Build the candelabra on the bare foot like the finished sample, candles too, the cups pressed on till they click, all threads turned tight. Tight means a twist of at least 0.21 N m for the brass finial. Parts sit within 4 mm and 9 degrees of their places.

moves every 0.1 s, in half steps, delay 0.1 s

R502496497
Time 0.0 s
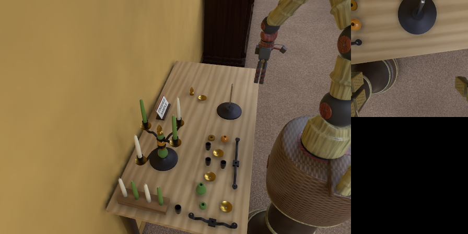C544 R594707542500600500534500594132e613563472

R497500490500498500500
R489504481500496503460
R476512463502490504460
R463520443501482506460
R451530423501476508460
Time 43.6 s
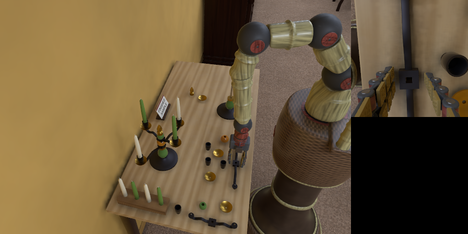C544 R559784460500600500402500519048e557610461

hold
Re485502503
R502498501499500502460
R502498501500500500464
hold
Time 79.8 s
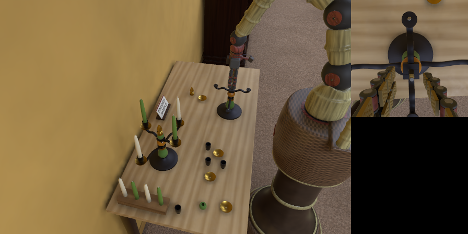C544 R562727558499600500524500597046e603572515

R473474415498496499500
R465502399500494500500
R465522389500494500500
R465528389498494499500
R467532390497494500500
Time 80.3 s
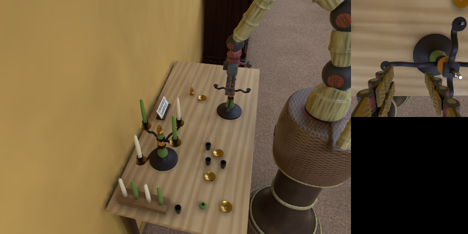C544 R555729535501600501520499598049e597569503

R466532392499492502500
R467534390499492502500
R465532389499494502500
R465534389499494502500
R467534390497494500500
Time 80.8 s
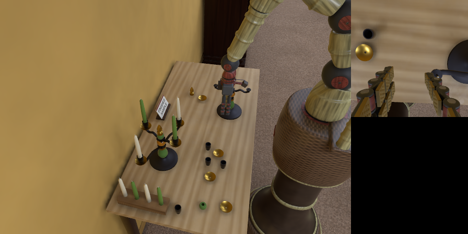C544 R546738506501600501514499599049e587573490

R466534392497492500500
R466532392
R466532392498494503500
R467532393498492503500
R467532393497492500500
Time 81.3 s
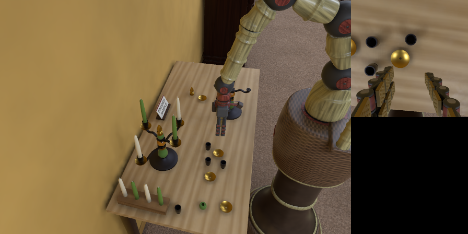C544 R537747478500600501508499600049e576580474

R464532393497494500500
R464534393497494500500
R466534392499494502500
R466532392498494503500
R466532392498494503500
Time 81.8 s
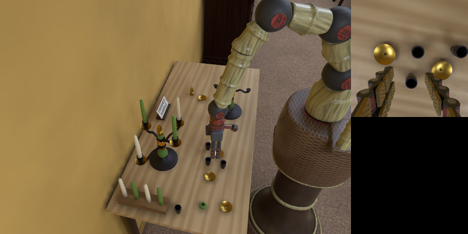C544 R527757447500600501502499600049e567589455

R466532394497492500500
R466532394497492500500
R464532393497494500500
R466532392497494500500
R466532394499494502500
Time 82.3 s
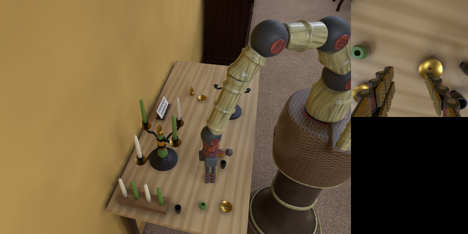C544 R519764422501600501496499600049e562601437

R468530401499494502500
R473524415496494502500
R478518431496496502500
R488512457
R494506475499498502500
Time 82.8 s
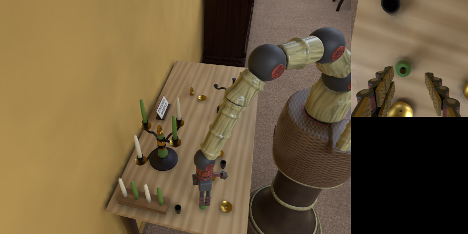C544 R513771401501600501492499600049e560611425

R499500489
hold
hold
hold
hold
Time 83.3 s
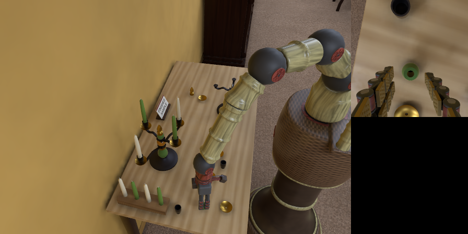C544 R513772400500600500491500600049e560612424

hold
R503496505
hold
R502496504
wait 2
R504504501
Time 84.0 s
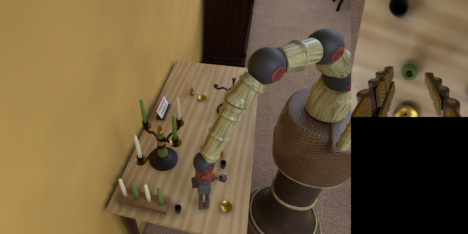C544 R512772401500600500491500600049e560612424

R504512501
R506528502
R504538501
R504542501
R502534501500500500460
